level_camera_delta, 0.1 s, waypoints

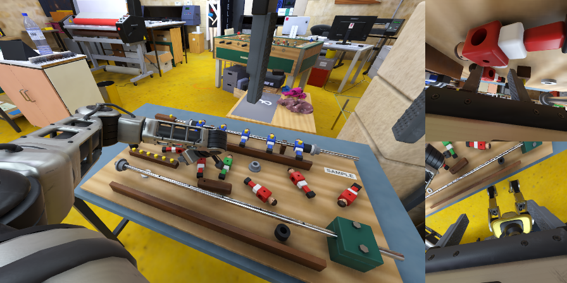R 96 65 134, 0 100 0, 84 0 -54, 110. L -103 442 460, -54 70 46, -65 0 -76, 45. Base. Head 33 39. Camera 482, 0 63 78, 100 0 0

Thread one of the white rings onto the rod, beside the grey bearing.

R500500500 L501507500499499499500 B500500500 E500499
